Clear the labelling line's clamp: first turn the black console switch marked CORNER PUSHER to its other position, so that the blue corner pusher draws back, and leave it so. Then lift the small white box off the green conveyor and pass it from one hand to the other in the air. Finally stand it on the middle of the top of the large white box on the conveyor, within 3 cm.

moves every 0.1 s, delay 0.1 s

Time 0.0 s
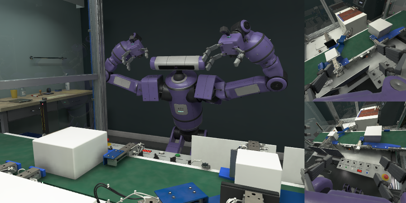C510 R477499593507562422411539523128e416522655 L573504493447567447429500570128e661524540

hold
R500499500
R500497500e500497499 L500501500e500500499
R500494501e500494499 Le501500499
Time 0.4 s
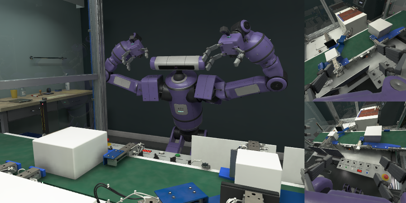C510 R477499593507562422411539523128e416522655 L573504493447567447429500570128e661524540

R500490501e500491499 Le501500498
R500488500e500488500 L500501500e501500498
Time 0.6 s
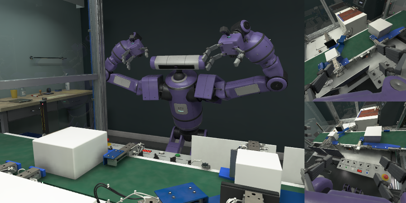C510 R477497593507562422411539523128e416520655 L573504493447567447429500570128e661524540

R500486500e500486501 L500501499e501500498
R500484500e501484501 Le501500498
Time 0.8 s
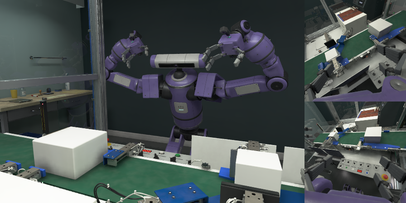C510 R477494593507562422411539523128e416516655 L573504493447567447429500570128e662524539

R500481500e501483501 Le501499498
R501480500e501481502 L500501500e501499499
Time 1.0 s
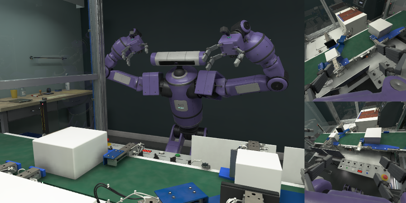C510 R477490593507562422411539523128e416512655 L573504493447567447429500570128e662524539

R501480500e501481502 Le502499499
R500480500e501481502 Le501498500
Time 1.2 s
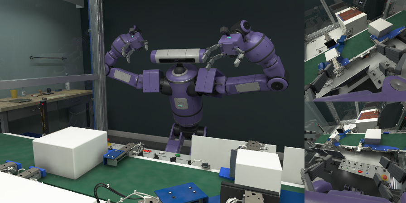C510 R477485593507562422411539523128e417508656 L573504493447567447429500570128e662524539

R500480501499500500500e501481503 Le501498500
R500480500e501481504 Le501498501
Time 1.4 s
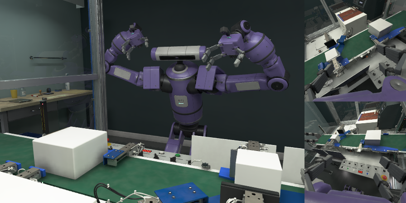C510 R477481593507562422411539523128e417504656 L573504493447566447429500570128e663523539

R500482500e501481504 Le502497503
R500484500e500482504 Le502496504
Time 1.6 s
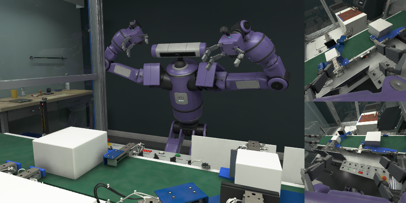C510 R477476593507561421411539523128e417499657 L573504493447566447429500570128e663523539

R500485500e500484503 L500499500e502496504
R500488499e500487502 Le501497503
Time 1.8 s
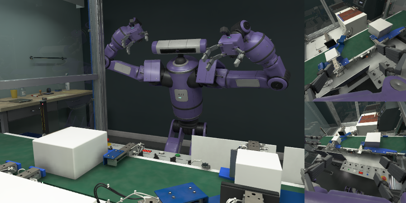C510 R477473593507561421411539523128e417496658 L573504493447567447429500570128e664522540

R499491499e501491501
R499494499e501494501 L500499501
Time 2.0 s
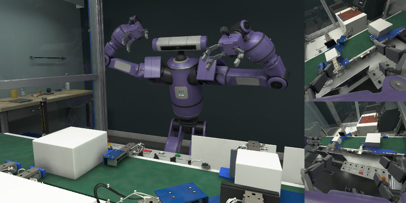C510 R477470593507561421411539522128e417494658 L573504493447567447429500570128e664522541

R500497500501500500500e500496499
R500499500
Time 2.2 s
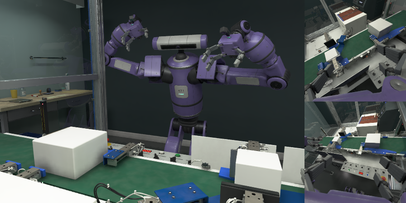C510 R477469593507561421411539523128e417493658 L573504493447567447429500571128e664522541

hold
hold
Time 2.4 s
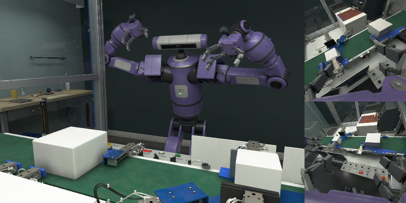C510 R477469593507562422411539523128e417493658 L573504494447567447429500570128e664522541

hold
hold
hold
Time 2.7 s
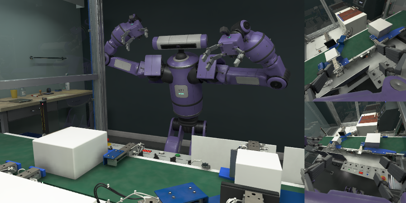C510 R477469593507562422411539523128e417493658 L573504494447567447429500570128e664522541

R500500500
R500502501500499499500
R500504503501499498500
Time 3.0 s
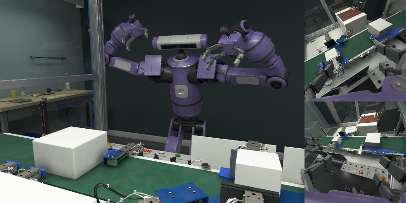C510 R477470593507562422411539523128e417494658 L573504494447567447429500570128e664521541

R499505504501498497500e499508503
R499505505502498496500e499509505
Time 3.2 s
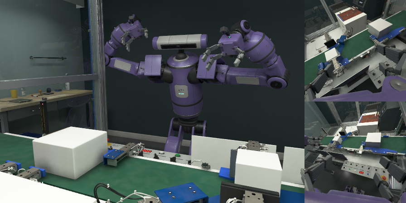C510 R477471594509562422411540522128e416495658 L573504493447567447429500570128e664521541

R499507507502498496500e499511505 L500500500
R498508508502497495500e499514505
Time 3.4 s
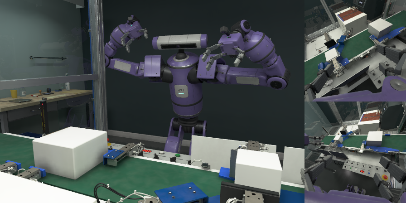C510 R476472595512563423412543521128e416498659 L573504494447567447429500571128e664522541

R497508509503497494500e498517508
R497508511502498494500e500516511
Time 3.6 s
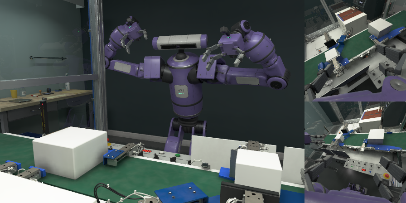C510 R476473596516563424413545520128e416500660 L573504493447567447429500570128e664522541

R497509513502499494500e501517514
R496509514502499494500e503516515
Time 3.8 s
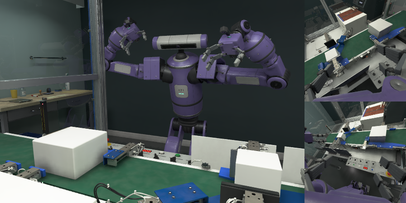C510 R475475599520564426415549519128e416504662 L573504493447567447429500571128e664522541

R496508515503500494500e504515519
R496507516502500494500e506514521
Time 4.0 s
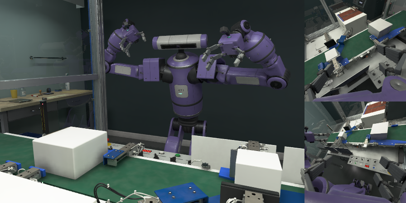C510 R474478603524564427418554520128e417510668 L573504493447567447429500571128e664522541

R497506517502501495500e507512522
R498505518502502495500e508511523
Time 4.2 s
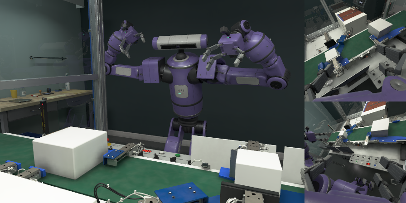C510 R474479606527563428421558521128e418513673 L573503493447567447429500570128e664521541

R498504518502502495500e510509524
R499503517502502496500e511507525
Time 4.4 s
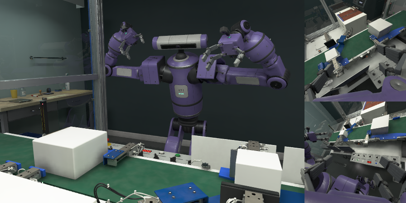C510 R473480610528563428424560523128e420515678 L573504493447567447429500571128e664522541

R500503516502503497500e512503524
R501502515502503498500e512501523
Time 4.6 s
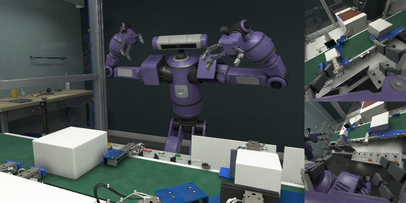C510 R473481614529563428426562525128e423516684 L573504493447567447429500571128e664522541

R501501513502503499500e512499522
R502500511502502499500e511499520
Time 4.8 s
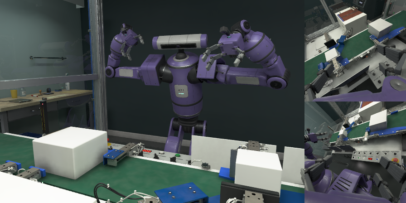C510 R473481617528564428427563528128e426516689 L573504493447567447429500571128e664522541

R502500509501502499500e510499516
R502500508501502499500e508498512
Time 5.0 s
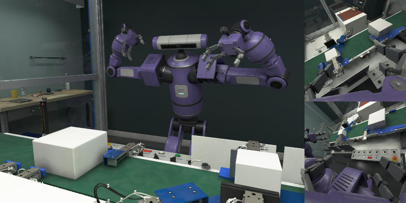C510 R474481620527565429428563530128e428516693 L573504493447567447429500570128e664522541

R502500506e506499509
R501500503501501500500e504498506
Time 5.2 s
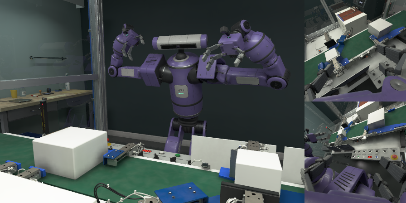C510 R474481621526565429429563531128e430515695 L573503493447567447429500570128e664521541

R500500502
hold
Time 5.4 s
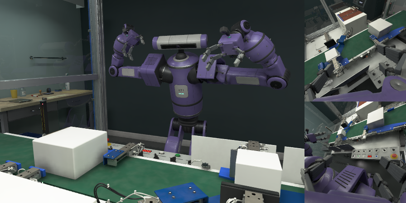C510 R474481622526565429429563532128e430515695 L573504494447567447429500570128e664522541

hold
R498505501500499495500 L494503501501501498460
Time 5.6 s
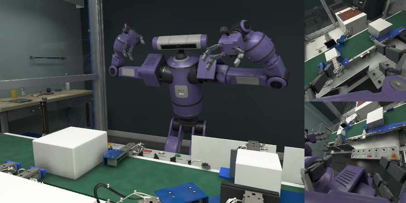C510 R474481622526565429429563532128e430515696 L573504493447567447429500570128e664522541

R495510503501499490500 L487508501502501496460
R492513507501500487500 L477513502503502494460
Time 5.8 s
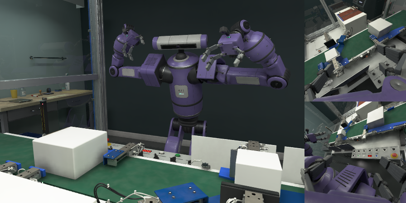C510 R474483622530564429433567532128e432520698 L571505494448568448430500571128e664517541

R492515510501501486500 L469516504504504492500
R493514510500501488500 L470516504504504492500e496450502
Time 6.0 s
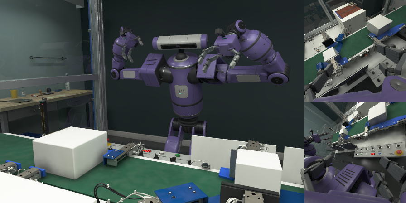C510 R472486624536561430440573533128e435526701 L565508494452573451431503572128e663506541

R494511510500502491500 L477514504503503495500e488476491
R495509509501503492500 L480513503503502496500e480504475
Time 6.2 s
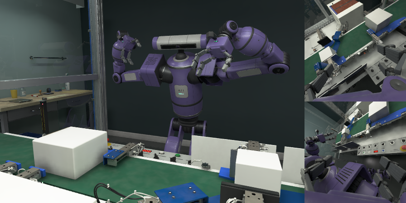C510 R470489627541557429447578533128e438532703 L559512495456577454433505574128e661499540

R496508508501503492500 L480514502504503495500e474516467
R494509509501504491500 L476516503504503494460e467518464
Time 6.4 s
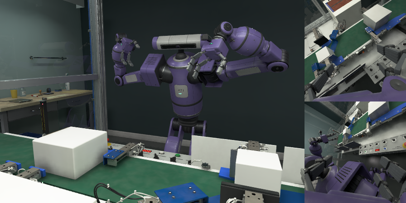C510 R470491629543555428453581534128e441536705 L555515496457579457434505575116e655502533

R491512513502506488500 L467523507505504492460
R489514515504508486500 L460528510505505490460
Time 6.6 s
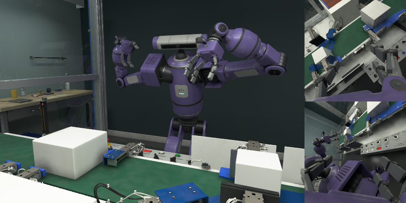C510 R468493631544552427461584537128e445541707 L549519496460583461436506577088e646507524

R488513513505508485500 L460530511505505490460
R489513509506508485500 L462532513506504490460
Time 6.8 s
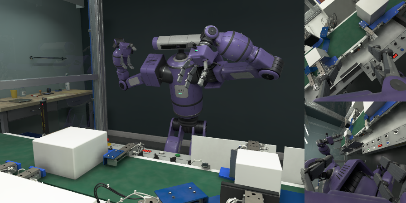C510 R466496634545550426470586540128e448543709 L542524498464586465439507579086e639509519

R490513505507507485500 L463533515506504491460e454508479
R490515503508507486500 L464534516506505492474e460502485
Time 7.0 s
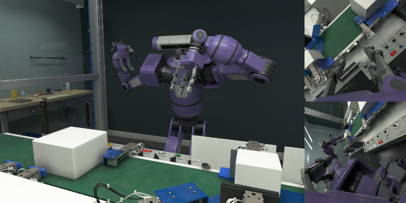C510 R463499636547547426487587547128e455547713 L531533502472592471443508582044e622512511

R490518502509507486500 L466535517506505493500e461507488
R492522500509507486500 L468536518506504493500
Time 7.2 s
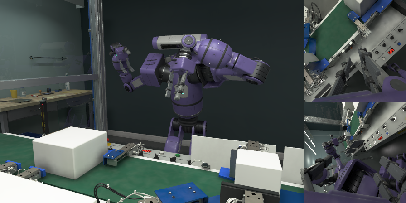C510 R461502636548547426496586551128e457547714 L525539505476594475446509584028e618512509

R494526498509506486500 L470536519505504494500e461513493
R497531498509505486500 L471537521505504494500e465511495
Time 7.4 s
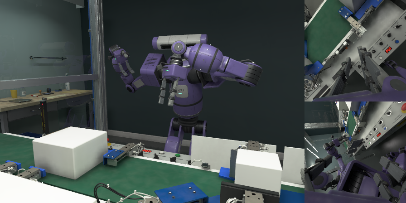C510 R459507636550546427508582557128e461548716 L518547509481596480449508586028e608516507

R500536498510504486500 L472537522505504495500
R502540498509504485500 L473538523504503495500
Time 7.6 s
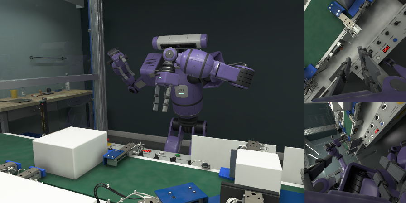C510 R459513636553545428520576562128e465551717 L512555513485598484452507588028e600518506

R504543497508503485500 L475539524504503496500
R505545496508503485500 L477539524504503496500
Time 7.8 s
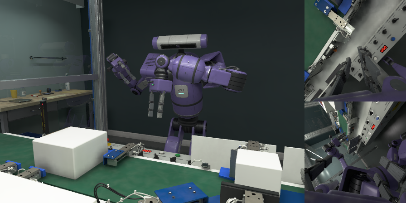C510 R459525635557543430533567567128e474557719 L504566520490599489455506589028e588525506

R506547496507503484500e531510506 L478539525504503496500
R508548495505504484500e534509506 L479539526504503497500
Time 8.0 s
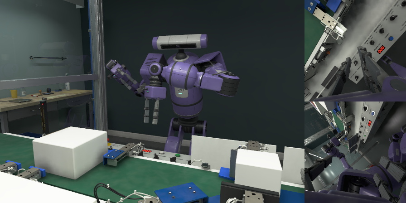C510 R460533634560540431540560569128e477559719 L500573524492599491457505590028e584527506

R510547493503504486500e532518498 L481539527503502498500
R512547491501504488500 L483539528503502498500
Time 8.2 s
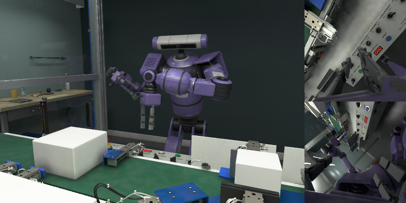C510 R462544633563534430549552570128e484561720 L495582530495600495459503591028e578533508

R513546487499503491500e530520491 L484540528503502498500
R514543484498502495500e525512495 L486540525502502498500
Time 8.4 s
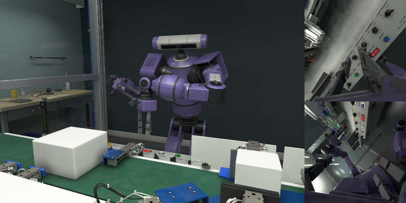C510 R465554631564528429556546569128e492567718 L491590536497600497460502592028e572538510

R514538482496502500500e522512493 L488536519502501499500
R512531483496501502500e518517488 L493531513502501499500
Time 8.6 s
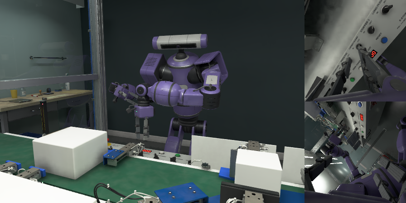C510 R468564627565523427559545567128e498570716 L488599542499600498462501592028e567543513

R510522486496500503500 L497521506
R506514491 L499512501
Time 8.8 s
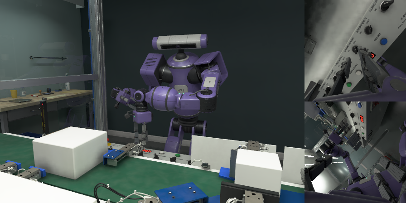C510 R471573622564520426559549564128e504576712 L486608545501600500463500593028e565548516

R503506496500500501500
R501501499500500501500 L500501500
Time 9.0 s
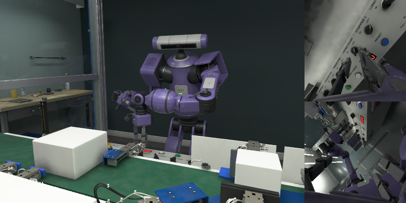C510 R473575621564519425559551563128e504577711 L486610545501600500463500593028e565549516

R500500500 L500500500
hold
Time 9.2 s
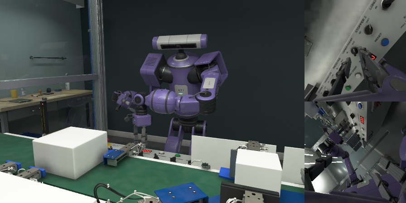C510 R473575621564519425558551563128e504577711 L486610545500600500463500593028e565549516

hold
L500503500
L501507500
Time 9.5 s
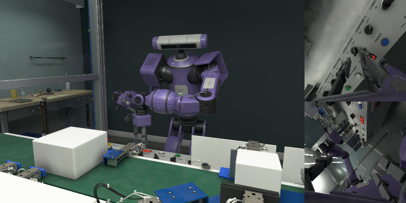C510 R473575621564520425558551563128e504577711 L486610545500600500463500593028e565549516

L502513500
L502517499
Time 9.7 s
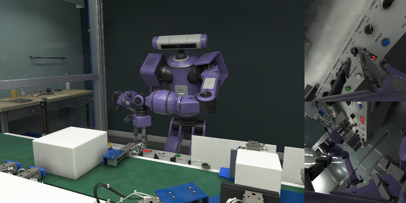C510 R473575621564520425558551563128e504577711 L486612545500600500463500593028e566550516

L501518500
L501515500499501501481
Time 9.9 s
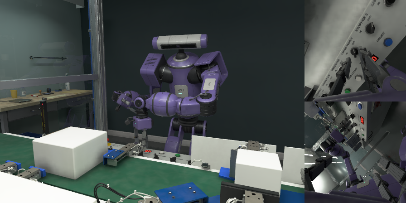C510 R473575621564520425558551563128e504577711 L487615545500600500463500593028e566551517

L501510500
L500506500500500500500
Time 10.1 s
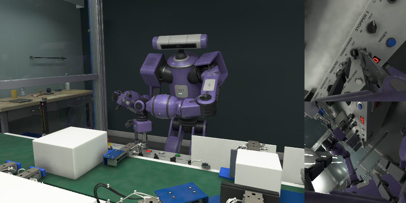C510 R473575621564520425558551563128e504577711 L487619545500600499463500593028e567553518

hold
L500501500500499500500
